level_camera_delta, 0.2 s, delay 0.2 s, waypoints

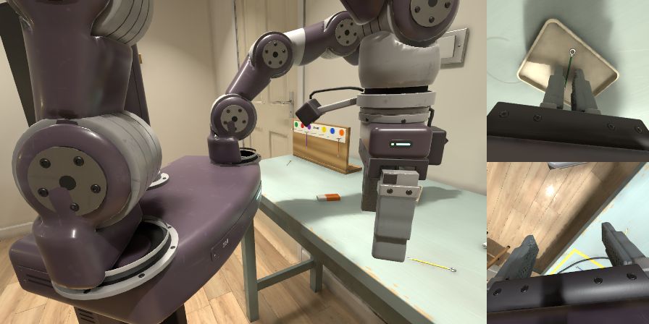R 155 166 265, 0 100 0, 32 0 95, 94. L 430 300 654, 0 100 0, -23 0 -97, 16. Base. Camera 322, -2 29 96, 100 6 0

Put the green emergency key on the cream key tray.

R500500499500500500500 L491444499500499500528 B500500500
